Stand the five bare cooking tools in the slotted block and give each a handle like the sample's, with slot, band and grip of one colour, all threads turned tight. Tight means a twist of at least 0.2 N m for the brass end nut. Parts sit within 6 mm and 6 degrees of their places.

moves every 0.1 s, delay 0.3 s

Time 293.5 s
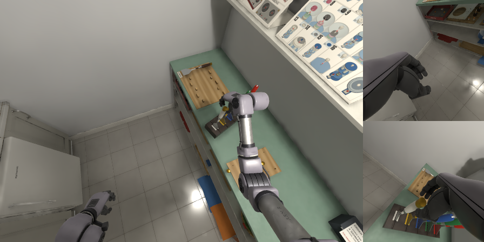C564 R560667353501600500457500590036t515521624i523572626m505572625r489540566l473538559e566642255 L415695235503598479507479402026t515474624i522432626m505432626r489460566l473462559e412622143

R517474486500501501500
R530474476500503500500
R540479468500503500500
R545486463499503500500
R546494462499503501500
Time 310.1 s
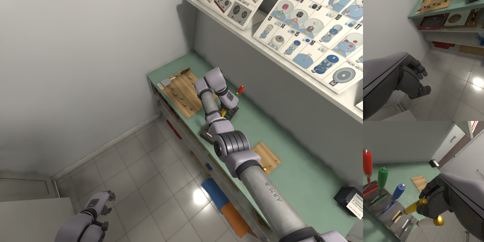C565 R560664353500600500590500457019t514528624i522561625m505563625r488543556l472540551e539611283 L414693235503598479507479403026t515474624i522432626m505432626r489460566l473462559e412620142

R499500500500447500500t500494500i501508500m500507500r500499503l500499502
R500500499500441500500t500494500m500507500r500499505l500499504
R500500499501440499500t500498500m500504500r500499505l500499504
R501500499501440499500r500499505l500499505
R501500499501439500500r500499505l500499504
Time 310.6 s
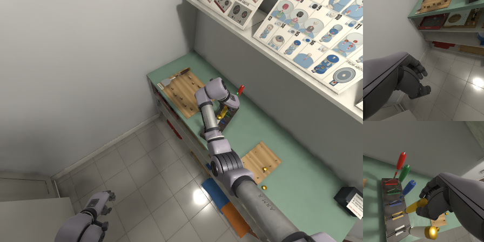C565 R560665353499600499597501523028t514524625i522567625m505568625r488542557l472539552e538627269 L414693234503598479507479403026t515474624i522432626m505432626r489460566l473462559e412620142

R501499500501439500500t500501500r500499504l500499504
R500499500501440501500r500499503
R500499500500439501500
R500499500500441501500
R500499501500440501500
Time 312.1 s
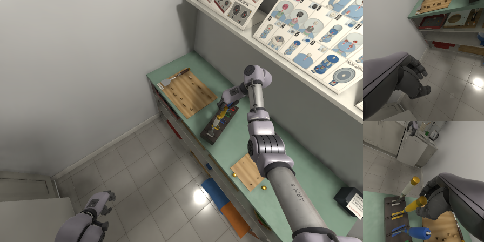C565 R560665353500600501403501475026t515527625i522567625m505568625r489540566l473538559e569614282 L414693234503598479507479402026t515474624i522432626m505432626r489460566l473462559e412620142

R500500500500502500500t501503499i500498499m500499499
R500500501500512500500t501508497i500497498m500498498r500500498l500500498
R500500500500526500500t502514496i500497498m500498498r500500497
R500500499500539500500m500496498l500500497
R499500499500549500500t502513497i500494499m500494498r500500497
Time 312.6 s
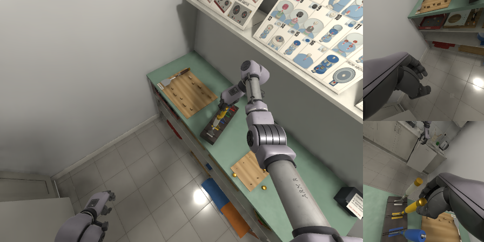C565 R560665353500600500406500465019t515528625i522563625m505563625r489540566l473538559e566606288 L414693235503598479507479403026t515474624i522432626m505432626r489460566l473462559e412620142

R499500500500555501500t502513496i499493498m500493497r500500497l500500498
R499500500501559501500l500500498
R499500500501561501500t502514496i499492498m500492497r500500497l500500498
R499500501501560501500l500500498
R499500501501561500500
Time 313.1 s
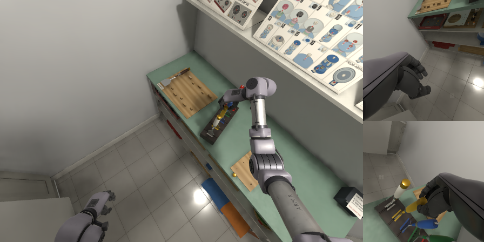C565 R560665353501600499410501544017t515532624i522563625m505564625r489540561l473538556e573628269 L414693234503598479507479403026t515474624i522432626m505432626r489460566l473462559e412620142

R500500501500560499500i499493498m500493498r500501498l500501498
R500500501500561499500
R500500501500559499500
R499500501500559499500r500501498l500501499
R499500501500560498500
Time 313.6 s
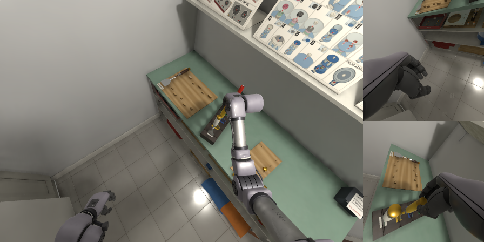C565 R560665353499600499499501600016t515531624i522562625m505564625r488541558l473538553e560641253 L414693234503598479507479403026t515474624i522432626m505432626r489460566l473462559e412620142

R499500501499559498500
R499500501499560499500r500501500l500501499
R500500501499560499500
R500500501499560499500
R501500500499553499500
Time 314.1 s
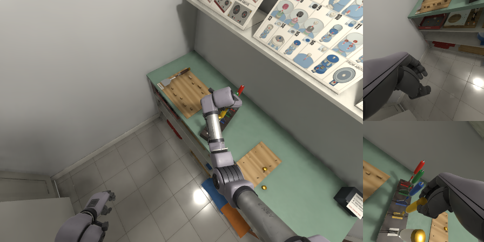C565 R560665353498600500588502548016t515531624i522562625m505564625r488542556l472539552e541636259 L414693234503598479507479402026t515474624i522432626m505432626r489460566l473462559e413620142

R501500499499542499500
R501500499498526499500
hold
R500499499499502500500
hold
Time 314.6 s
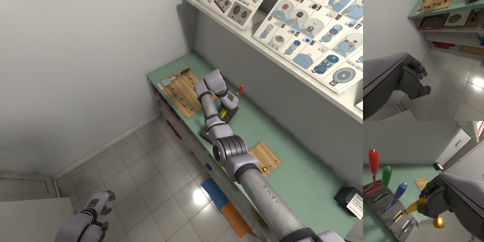C565 R560665353500600501592501460016t515531624i522562625m505563625r488543556l472540551e539615280 L414693235503598479507479402026t515474624i522432626m505432626r489460566l473462559e412620142

hold
R499500501t501513496i500494498
R499500501500499500500t501506499i500497499m500497499
Rt500499500i500501500m500501500
R500500500500497500500
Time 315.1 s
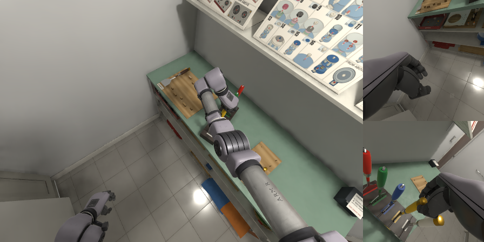C565 R560665353500600500590500456016t515531624i522562625m505564625r488543556l472540551e539610283 L414693234503598479507479403026t515474624i522432626m505432626r489460566l473462559e412620142

R500500500500486500500i500501500m500501500
R500500499500473500500t500499500i500501500m500501500
R500501499500457501500t500498500i500502500m500502500
R500501500500446500500t500494500i501506500m500505500r500499501l500499501
R500501499501441500500t500494500r500499505l500499504
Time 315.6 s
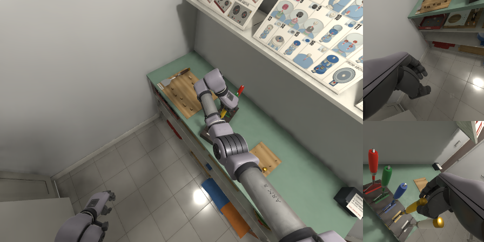C565 R560665353500600500595500469020t515530624i522564625m505565625r488543556l472540551e539613281 L414693235503598479507479403026t515474624i522432626m505432626r489460566l473462559e412620142

R500500498501440500500m500503500
R501499499501441499500t500499500r500499505l500499505
R501499500501441499500r500499505l500499504
R500500500501440500500l500499504
R500500500501439501500r500499503
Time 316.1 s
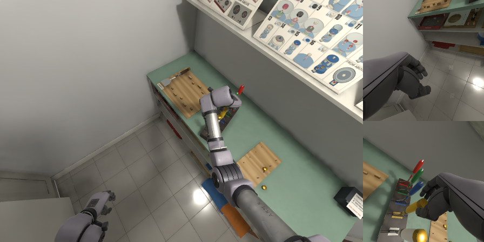C565 R560665353499600499578501562031t515523624i523570625m505570625r488542560l473539555e540635260 L414693234503598479507479403026t515474624i522432626m505432626r489460566l473462559e412620142

R500499500500440501500r500499502
R500499500500439501500
R500499500500439501500
R501500500500439501500
R501499500500440502500
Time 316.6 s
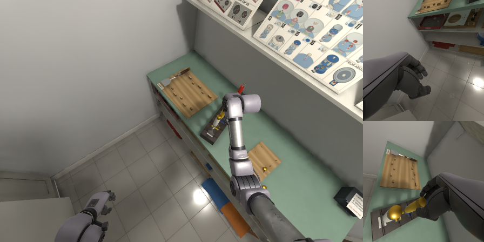C565 R560665353501600499481501598031t515524624i523570625m505570625r489540566l473538559e558641253 L414693234503598479507479403026t515474624i522432626m505432626r489460566l473462559e412620142

R501499500499440502500
R501498501499442501500
R501498501499443501500t500501500i500499500m500498500
R500498501499451501500t500505500i500495500m500495500
R500498500499462501500m500495500
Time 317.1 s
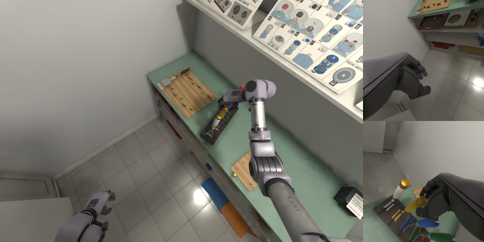C565 R560665352502600500404501529031t515524624i523570625m505570625r489540566l473538559e574630267 L414693234503598479507479402026t515474624i522432626m505432626r489460566l473462559e412620142

R500499499499477500500t500504500i500495500m500495500
Rt500504500i500495500m500495500
Rt500499500i500497500m500498500
R500499499500501500500t501505499i500498499m500498499r500500499
R500500500500512500500t501512497i500496499m500496498r500500497l500500498
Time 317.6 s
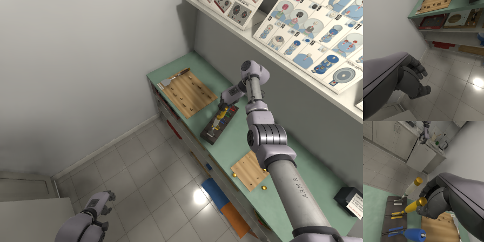C565 R560665353500600501407500463021t515528624i522565625m505564625r489540566l473538559e566605288 L414693235503598479507479402026t515474624i522432626m505432626r489460566l473462559e412620142

R500500500500526500500t502517495i500495498m500494497
R500501499500539500500t502514496i500494498r500500497l500500497
R499501499500549500500t502514496i499492498m500492497r500500497
R499500499500555501500l500500498
R499500500500558501500r500500497l500500498
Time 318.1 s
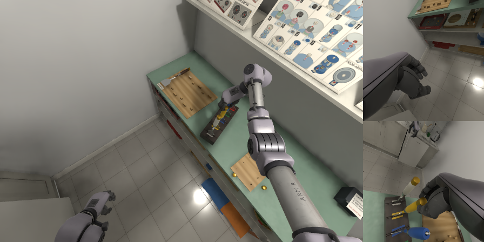C565 R560665353501600500401501487017t514531624i522563625m505563625r489540563l473538557e569613283 L414693234503598479507479403026t515474624i522432626m505432626r489460566l473462559e412620142

R499500500501560501500r500501497l500500498
R499500501501560500500
R499500500501559500500r500501498l500501498
R499500501501561500500
R500500501501562500500r500501498l500501498
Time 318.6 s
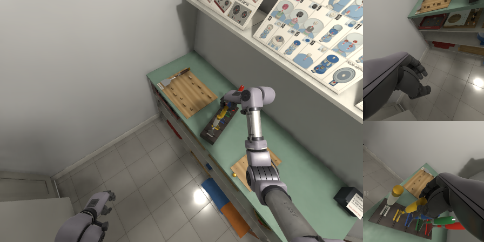C565 R560665353500600499437501578016t514531624i522562625m505563625r489540559l473538554e572635260 L414693234503598479507479403026t515474624i522432626m505432626r489460566l473462559e412620142

R500500501500560499500
R499500501500560499500
R499500501500560499500t502515496r500501499l500501499
R499500501500560498500
R500500501499560498500
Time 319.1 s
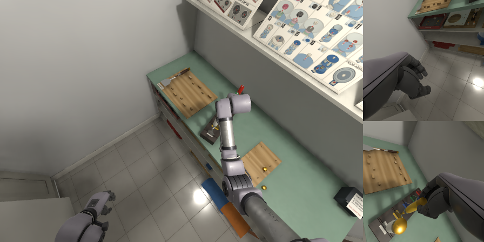C565 R560665353498600499541501591016t514531624i522562625m505563625r488542556l472539552e550641253 L414693234503598479507479403026t515474624i522432626m505432626r489460566l473462559e412620142

R500501501499561499500
R501500501500560499500
R500500500499552499500
R500500499499542500500
R501500499499526500500
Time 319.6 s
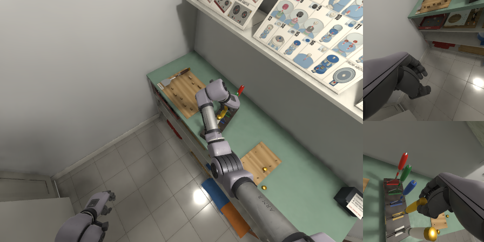C565 R560665353499600500600501507016t514531624i522562625m505563625r488543556l472540551e539628268 L414693235503598479507479402026t515474624i522432626m505432626r489460566l473462559e412620142

hold
hold
R500500500500500500500
R500500500t503513496i500494498m500493498
Rt501506498i500497499m500497499
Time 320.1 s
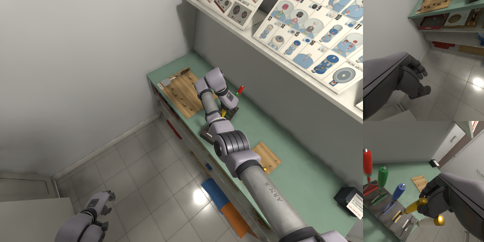C565 R560665353500600500590500456016t514531624i522562625m505563625r488543556l472540551e539611283 L414693234503598479507479402026t515474624i522432626m505432626r489460566l473462559e412620142

R499500499500499500500t500499500i500501500m500500499
Rm500501500
Ri500501500m500501500
R500500501500491500500t500499500i500501500m500501500
R500500501500477500500t500498500i500502500m500502500
R500501500500461500500t500494500i501506500m500506500r500499502l500499501
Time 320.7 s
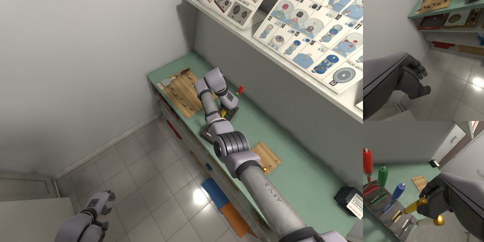C565 R560665353500600500590500457019t514529624i522563625m505564625r488543556l472540551e539611283 L414693234503598479507479403026t515474624i522432626m505432626r489460566l473462559e412620142

R500501500500449500500t500495500r500499505l500499504
R500501499500442500500t501497500m500503500r500499506
R500500499500440499500r500499505l500499505
R500500499501440499500r500499505l500499504
R501499499501441500500r500499504l500499504
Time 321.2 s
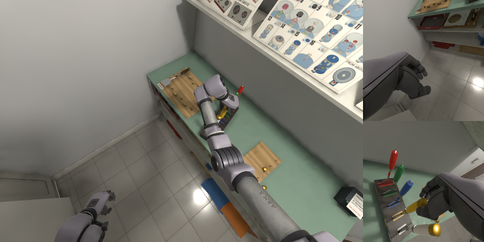C565 R560665353499600500600501507029t514524624i522569625m505569625r488542558l472539552e538626271 L414693234503598479507479403026t515474624i522432626m505432626r489460566l473462559e412620142

R501499499501440501500
R500499500501441501500r500500502
R500500500501440501500
R500500500500440501500
R500499500500440501500
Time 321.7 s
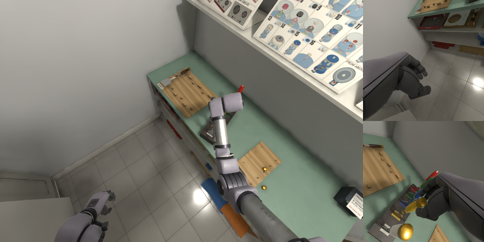C565 R560665353500600499541501591031t515524624i523570625m505570625r489540565l473538559e547640254 L414693234503598479507479403026t515474624i522432626m505432626r489460566l473462559e412620142

R501498501500440501500
R501499500500440501500
R501499501499440502500
R501499500499442502500
R501498501499444501500
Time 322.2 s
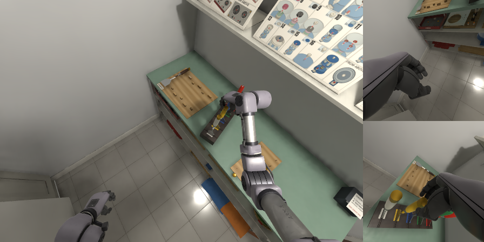C565 R560665352502600500437502578031t515524624i523570625m505570625r489540566l473538559e570637258 L414693234503598479507479403026t515474624i522432626m505432626r489460566l473462559e412620142

R501499500499450501500t500503500i500496500m500496500
R499498501499458501500t500505500i500495500m500495500
R500498499499472500500i500495500m500495500
R499498499499487500500t500504500i500495500m500495500
R500499499t500504500i500495500m500495500
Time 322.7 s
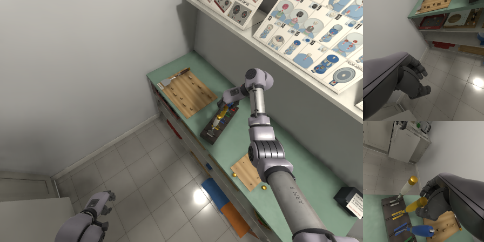C565 R560665353501600501401501487030t515524624i522570625m505569625r489540566l473538559e570616281 L414693234503598479507479402026t515474624i522432626m505432626r489460566l473462559e412620142

Rt500504500
R500500500500507499500t500505499i500498499m500498499r500500499
R500500500500520499500t501511496i500496498m500496497r500500497l500500498
R500501499500534500500t502516494i500494497m500494496
R500500500500544501500t502515495m500493497r500500497l500500497
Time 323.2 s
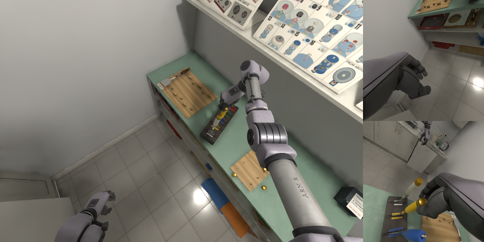C565 R560665353500600500407500463019t515528625i522563626m505562626r489540566l473538559e566604288 L414693234503598479507479403026t515474624i522432626m505432626r489460566l473462559e412620142

R500500500500552501500i499492498m500492497r500500497
R499500500501557501500l500500498
R499499500501560500500r500500497l500500498
R499499500501559500500t503514496r500500497l500500498
R499500501501560500500
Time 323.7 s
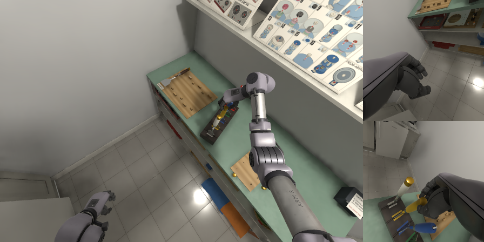C565 R560665353501600499403501524017t514531624i522563625m505563625r489540562l473538556e573625272 L414693234503598479507479403026t515474624i522432626m505432626r489460566l473462559e412620142

R499500501501561500500r500501497l500501498
R499499501501560500500
R500500501500560499500
R500500502500561499500r500501499l500501498
R499499502500560499500
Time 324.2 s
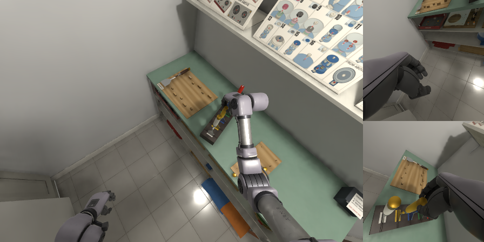C565 R560665353500600499476501597016t515531624i522562625m505562625r488541558l473538554e562641254 L414693234503598479507479403026t515474624i522432626m505432626r489460566l473462559e412620142

R499500501500559498500
R500500501499560498500
R500499501499559499500
R500499501499561499500
R500499501499558499500
